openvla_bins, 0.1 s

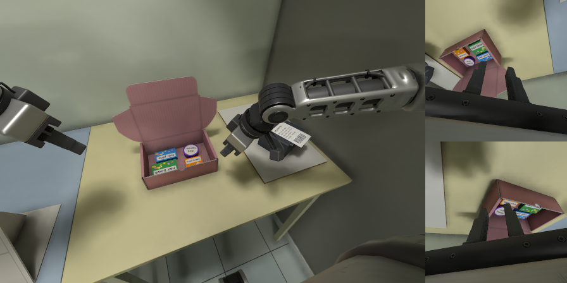R 46 20 504, -36 44 82, -58 58 -57, 28. L -280 6 341, 14 41 90, -93 -27 27, 34. Base. Head -19 46. Camera 504, 0 -70 -71

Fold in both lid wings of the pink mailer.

138 115 136 129 114 116 65 124 118 143 132 146 145 78 128 128 128 128 128
